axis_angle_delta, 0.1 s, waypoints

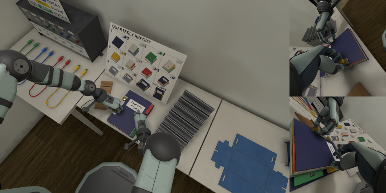R 495 11 45, 35 29 -89, 70 56 45, 16, tips 13 26 104, 20 55 106, 5 55 105, -8 33 56. L 479 139 43, 0 0 -100, -25 97 0, 13, tips 13 -26 104, 21 -53 105, 5 -51 104, -9 -34 50. Base. Camera 306 -150 841, 36 22 -91, 48 -88 -2

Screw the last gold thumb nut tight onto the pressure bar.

right position: 0.0 -0.2 -1.2; rotation: -0.94 0.33 -0.14 0.4; gripper: 4.2; thumb: -0.4 -2.6 0.1; index: 0.0 0.0 0.0; middle: 0.1 -0.1 0.0; ring: 0.0 0.0 0.0
left position: 0.0 0.0 0.0; rotation: 0.03 0.05 -1.00 9.0; gripper: 0.0; thumb: 0.1 -1.8 -0.7; index: -0.2 1.1 -0.4; middle: 0.0 0.7 -0.3; ring: 0.0 -0.1 -0.2
base: 0.0 0.1 0.0
